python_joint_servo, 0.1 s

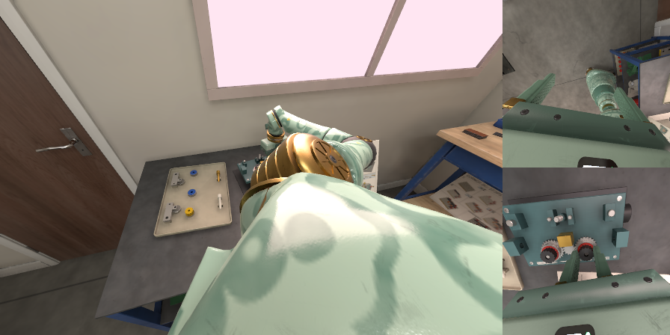R joints 126 131 -117 95 -146 109 159, 131 -667 100, 1 -1 -100, -71 -71 0, 26. L joints 134 51 -111 88 159 -128 80, 466 334 424, 1 0 -100, 0 -100 0, 110. Torso joints 399. Base. Head -74 42. Camera 68 -80 592, 20 -71 -67, -96 -27 0
right.servo_j([2.205, 2.290, -2.046, 1.661, -2.541, 1.895, 2.775])
right.gripper.move(0.026)
left.servo_j([2.347, 0.898, -1.939, 1.531, 2.774, -2.226, 1.390])
left.gripper.move(0.110)
torso.move(0.399)
base.move(0.000, 0.000, 0.000)
head.move(-1.300, 0.739)

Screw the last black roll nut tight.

right.servo_j([2.205, 2.289, -2.048, 1.662, -2.538, 1.892, 2.770])
right.gripper.move(0.039)
left.servo_j([2.348, 0.899, -1.939, 1.532, 2.774, -2.227, 1.391])
